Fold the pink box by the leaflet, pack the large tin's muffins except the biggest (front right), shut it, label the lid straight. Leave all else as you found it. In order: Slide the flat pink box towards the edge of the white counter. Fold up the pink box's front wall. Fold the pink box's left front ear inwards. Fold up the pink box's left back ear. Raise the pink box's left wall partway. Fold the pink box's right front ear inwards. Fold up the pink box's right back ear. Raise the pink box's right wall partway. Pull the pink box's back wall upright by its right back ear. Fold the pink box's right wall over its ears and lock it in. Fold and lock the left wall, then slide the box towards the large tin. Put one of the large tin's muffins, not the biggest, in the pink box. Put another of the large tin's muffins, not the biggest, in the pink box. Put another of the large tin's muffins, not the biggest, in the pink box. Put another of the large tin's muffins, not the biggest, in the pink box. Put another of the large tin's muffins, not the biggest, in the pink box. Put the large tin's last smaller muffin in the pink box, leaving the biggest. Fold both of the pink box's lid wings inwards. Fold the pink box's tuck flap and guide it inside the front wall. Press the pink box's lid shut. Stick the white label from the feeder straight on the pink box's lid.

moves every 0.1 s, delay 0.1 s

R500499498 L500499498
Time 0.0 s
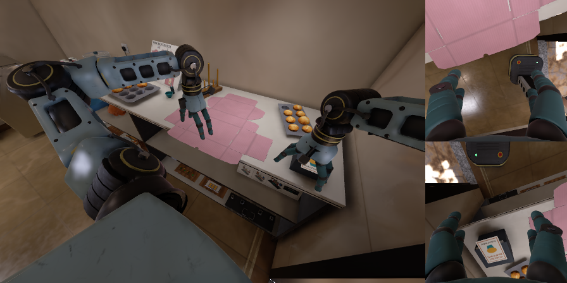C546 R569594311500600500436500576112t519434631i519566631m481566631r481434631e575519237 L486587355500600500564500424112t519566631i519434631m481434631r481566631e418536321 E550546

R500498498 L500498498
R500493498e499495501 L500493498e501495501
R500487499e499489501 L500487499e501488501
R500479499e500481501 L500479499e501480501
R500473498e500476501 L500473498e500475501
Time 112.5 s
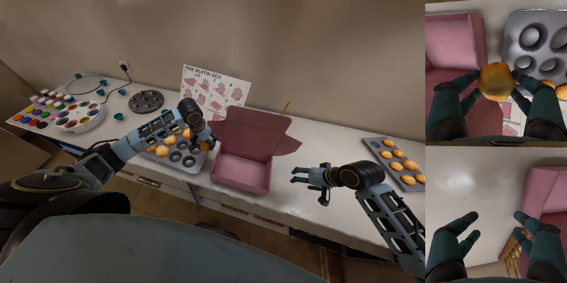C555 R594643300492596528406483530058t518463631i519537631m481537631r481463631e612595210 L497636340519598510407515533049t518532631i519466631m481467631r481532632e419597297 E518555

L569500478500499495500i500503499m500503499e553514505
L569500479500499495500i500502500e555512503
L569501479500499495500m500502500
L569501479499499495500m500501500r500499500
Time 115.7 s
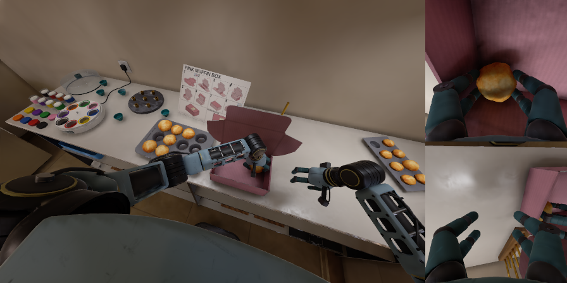C555 R594642300491596528406483530058t518463631i519537631m481537631r481463631e612595210 L556662326530595509408526530056t518536632i519464631m481464631r481536631e469603293 E518555

hold
hold
hold
L498497499r500501500
L496488499
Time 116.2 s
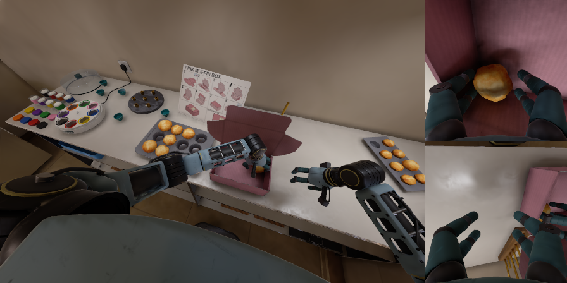C555 R594642300491596528406483530058t518463631i519537631m481537631r481463631e612595210 L556662326530595509408526530069t518543632i519458631m481458631r481542631e469603293 E518555

L494477498
L492463498
L489453497t500505500i500494500m500494500r500505500
L483449498500498500500
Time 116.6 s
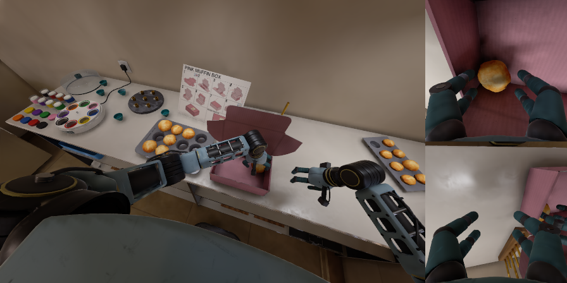C555 R594642300491596528406483530058t518463631i519537631m481537631r481463631e612595210 L555654325530595509408526530069t518543632i519458631m481458631r481543631e467603294 E518555

L474451500499496501500
L460464505498490502500i500498500
L447478509497485503500
L437488512497481503500
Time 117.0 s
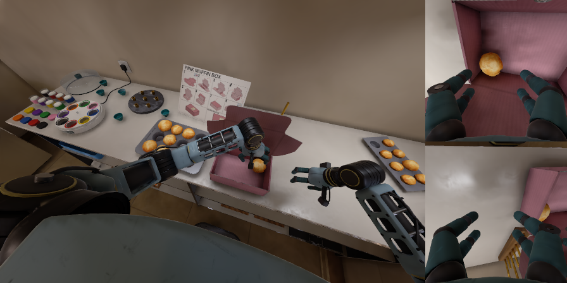C555 R594643300491596528406483530058t518463631i519537631m481537631r481463631e611595210 L546640326529595510406526523079t518548632i519453631m481452631r481547631e460603297 E518555

L433493514497480504500
L431495514497479504500
L431496514497479504500
L431496514497478504500
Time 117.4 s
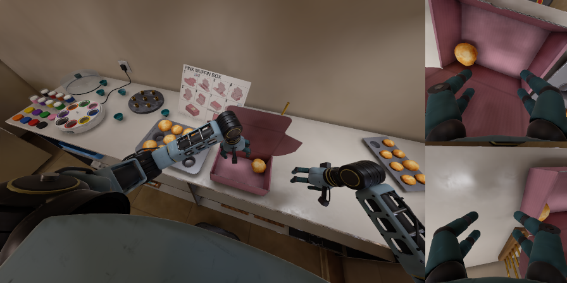C555 R594642300491596528406483530058t518463631i519537631m481537631r481463631e612595210 L525637331523597512403523501079t518548632i519452631m481452631r481547631e446605296 E518555

L431496514497478504500
L431497515497478504500
L431497515497479504500
L431499515496479504500
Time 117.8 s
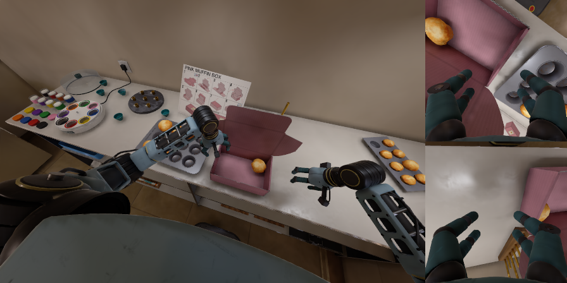C555 R594642300491596528406483530058t518463631i519537631m481537631r481463631e612595210 L500636336516598514405519474079t518548632i519452631m481452631r481547631e428605292 E518555

L431500514496478504500
L431502514497478504500
L431503514497478504500
L431504515497479504500
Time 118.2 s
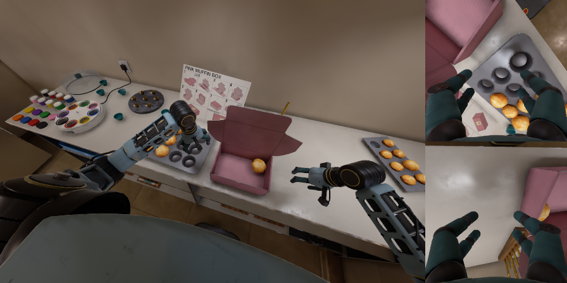C555 R594642300491596528406483530058t518463631i519537631m481537631r481463631e612595210 L481636340510599513413515454079t518548632i519452631m481452631r481547631e418603289 E518555

L432505515497479504500e472489485
L432506515497479504500
L432506514497478504500
L432506514497478504500
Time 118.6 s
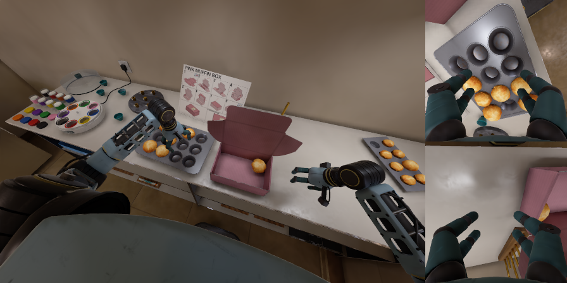C555 R594643301491596528406483530058t518463631i519537631m481537631r481463631e612595210 L459638346503599511426510434079t518548632i519452631m481452631r481547631e408599284 E518555

L433506514497479504500
L433506515498479504500
L433506515498479504500
L432506514497479504500
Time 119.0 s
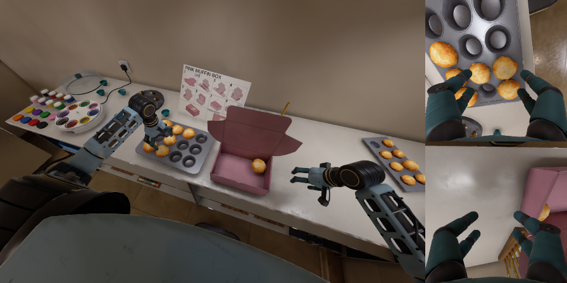C555 R594643301491596528406483530058t518463631i519537631m481537631r481463631e612595210 L437640351497600507443505418079t518548632i519452631m481452631r481547631e402595280 E518555

L436506513497480504500
L454504509498485503500
L475502504
hold
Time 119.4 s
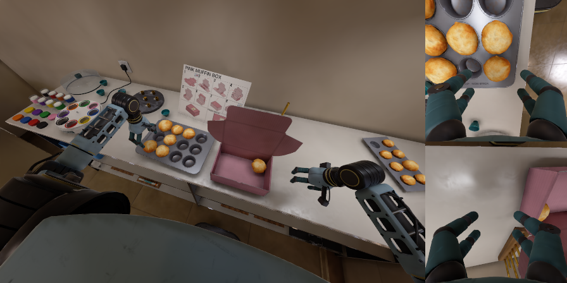C555 R594643301492596528406483530058t518463631i519537631m481537631r481463631e612595210 L418642355493600503461500408079t518548632i519452631m481452631r481547631e399592280 E518555

hold
hold
L500500499
L499510500500500499500
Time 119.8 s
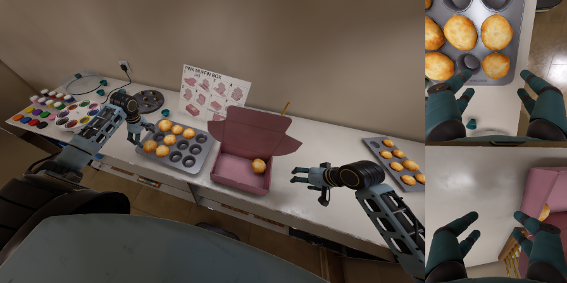C555 R594643301492596528406483530058t518463631i519537631m481537631r481463631e612595210 L417642355492600503463500407079t518548632i519452631m481452631r481547631e398591280 E518555

L497528500499499497500
L497540500498499495500
L497543499
L498538499499500497500
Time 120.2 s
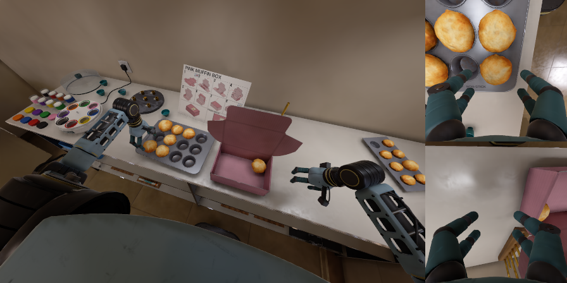C555 R594643301492596528406483530058t518463631i519537631m481537631r481463631e612595210 L416651355496600501464500407079t518548632i519452631m481452631r481547631e400593280 E518555

L499533499
L500523499
L501514499
hold
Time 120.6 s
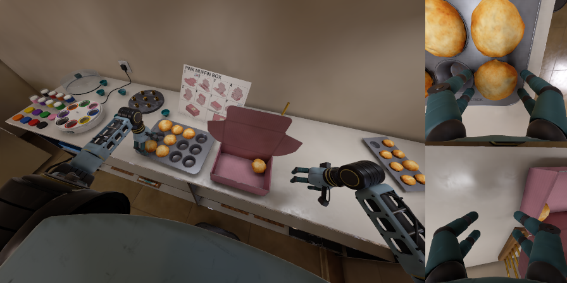C555 R594643301492596528406483530058t518463631i519537631m481537631r481463631e612595210 L416662355498600500463500407079t518548632i519452631m481452631r481547631e403596280 E518555

L500501499
Lt500489500i500511500m500511500r500488500
hold
Lt500490500i500511500m500511500r500488500
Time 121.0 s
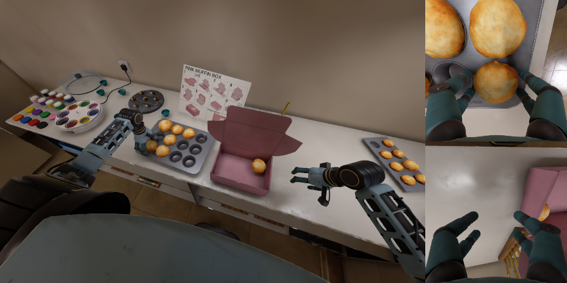C555 R594643301492596528406483530058t518463631i519537631m481537631r481463631e612595210 L416663355498600501463500407065t518540632i519459631m481459632r481540631e403597280 E518555

Lt500499500i500502500m500501500r500498500
L500496499t500499500i500502500m500501500r500498500
L500490499i500503500m500501500
L500482499t500498499
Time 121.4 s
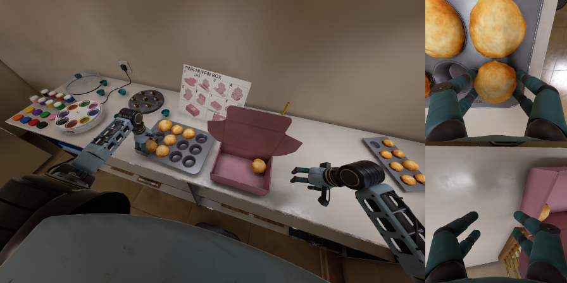C555 R594643301492596528406483530058t518463631i519537631m481537631r481463631e612595210 L416662355498600501463500407062t518539632i519461632m481462632r481537631e403597280 E518555

L500474499501500501500
L501462499501500502500
L502450498501500503500t500498500r500498499
L507445497501503504500
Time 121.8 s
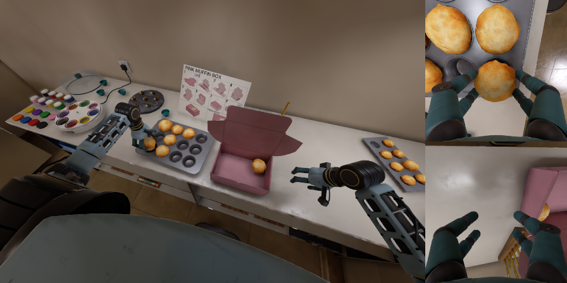C555 R594643300492596528406483530058t518463631i519537631m481537631r481463631e612595210 L416653355496600502463500407060t518537631i519462632m481463632r481536631e401595280 E518555

L517450494501507505500
L531462492501512505500i500503499m500502499r500498500
L545477489500517505500
L556488487499521505500
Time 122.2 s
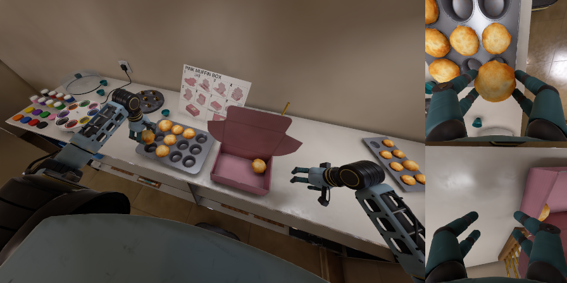C555 R594643301492596528406483530058t518463631i519537631m481537631r481463631e612595210 L422638354491600504455500410058t518537631i519462631m481463631r481535631e398591281 E518555

L561495486499524505500t500498500i500503500r500498500
L563498486499525505500
L564499485499526504500
L565498485500525504500m500502500r500498500
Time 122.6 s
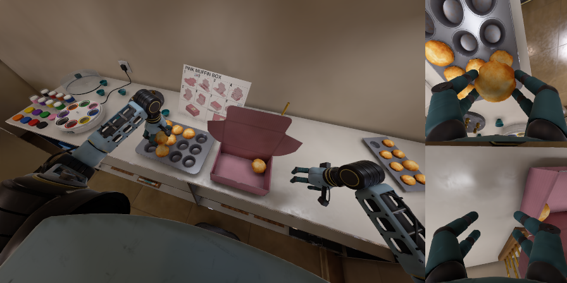C555 R594643301492596528406483530058t518463631i519537631m481537631r481463631e612595210 L441636350486599506434495425057t518536631i519463631m481464631r481535631e403593285 E518555

L564498485500525504500e528506523
L565498486500525504500e529501527
L564498486499525505500r500498500e531498529
L564498486499526505500i500503500e534496529
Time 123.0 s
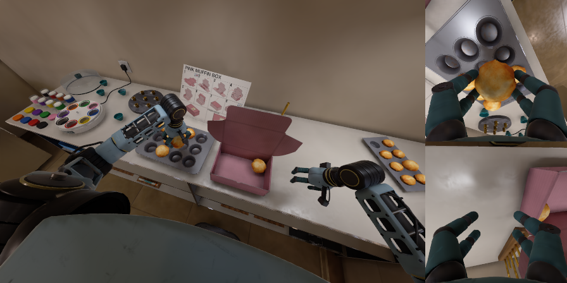C555 R594643300492596528406483530058t518463631i519537631m481537631r481463631e612595210 L463636346483598510416491447057t518536631i519463631m481464631r481535631e412595292 E518555

L563499485499526504500e537494529
L563499485499525504500t500498500e539491529
L563500485499525504500e543493525
L563500486500525504500r500498500
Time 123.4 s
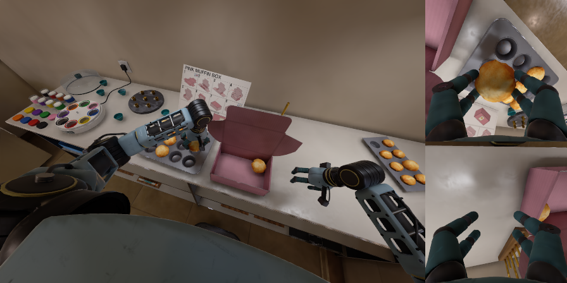C555 R594643300492596528406483530058t518463631i519537631m481537631r481463631e612595210 L484636341481597514405485473056t518536631i519464631m481464631r481534631e423594302 E518555

L563501486500525504500
L563501486499525504500
L563501485499525504500m500502500
L563501485499526504500
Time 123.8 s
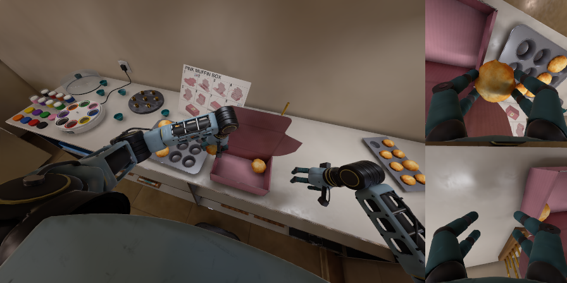C555 R594643300492596528406483530058t518463631i519537631m481537631r481463631e612595210 L507636337480596520402479505055t518535631i519464631m481464631r481534631e444593308 E518555

L563501485500526504500
L552501487500521503500r500498500
L532500492500513502500
hold
